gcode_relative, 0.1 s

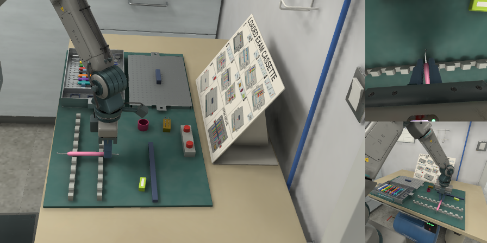R 506 -199 39, 0 0 -100, -2 -100 0, 10. Base. Camera 493 -1229 949, 16 78 -61, 99 -12 10

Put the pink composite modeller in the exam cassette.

G91 G1 X0.6 Y16.3 Z12.7 A0.2 B-0.5 C0.0 S0.3
